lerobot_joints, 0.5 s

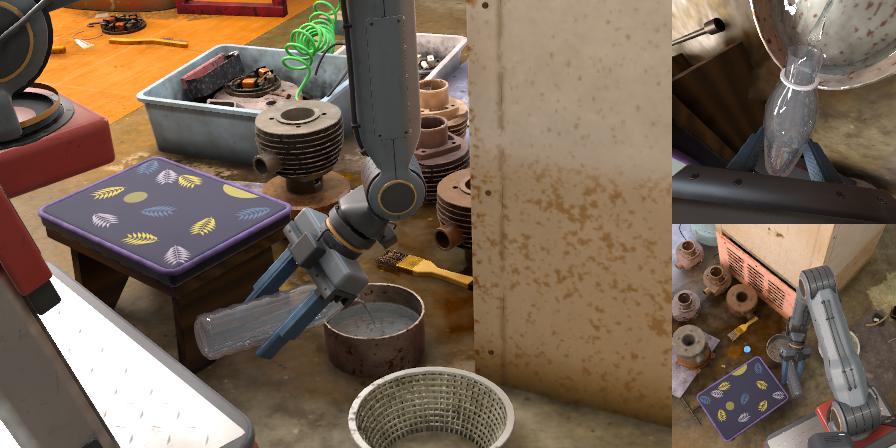R joints 10 69 111 -156 -45 151, 476 32 90, -58 39 -71, -20 -92 -34, 60. Torso joints 110. Camera -166 -1045 898, 52 71 -47, 78 -62 -8
{"j1.pos": 9.6, "j2.pos": 68.7, "j3.pos": 110.6, "j4.pos": -155.8, "j5.pos": -45.1, "j6.pos": 151.2, "grip.pos": 47, "t1.pos": 110.2}

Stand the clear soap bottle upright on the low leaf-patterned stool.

{"j1.pos": 11.6, "j2.pos": 58.1, "j3.pos": 123.0, "j4.pos": -147.3, "j5.pos": -32.0, "j6.pos": 130.7, "grip.pos": 45, "t1.pos": 110.3}
